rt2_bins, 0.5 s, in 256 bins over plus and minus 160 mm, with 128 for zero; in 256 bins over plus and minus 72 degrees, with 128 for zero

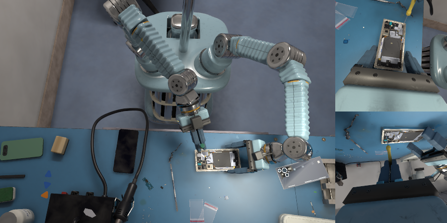R 575 37 101, 77 31 -56, -37 93 0, 8. L 601 156 23, 4 -74 -67, -100 -6 0, 77. Camera 754 -78 930, -34 0 -94, -3 100 1

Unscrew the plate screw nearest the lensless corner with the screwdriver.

0 128 131 129 128 127 61 255 128 129 128 128 128 128 72
